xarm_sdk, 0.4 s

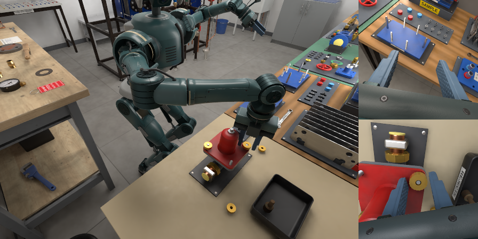R 542 -329 899, 1 1 -100, 100 -2 1, 34. L 464 382 1047, 84 0 -55, 0 -100 -1, 60. Base. Camera 503 -777 1354, -31 67 -67, 90 43 1
right.set_servo_cartesian([542.1, -328.7, 899.3, 179.6, -0.3, 88.9])
right.set_gripper_position(260)
left.set_servo_cartesian([464.1, 381.5, 1047.0, -179.4, -56.8, -0.4])
left.set_gripper_position(465)
base.move(0.0, 0.0, 0.0)

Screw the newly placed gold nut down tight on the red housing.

right.set_servo_cartesian([542.3, -328.9, 899.1, 179.4, 0.0, 138.6])
right.set_gripper_position(0)
left.set_servo_cartesian([464.2, 381.4, 1046.9, -179.4, -56.8, -0.4])
base.move(0.0, 0.1, 0.0)
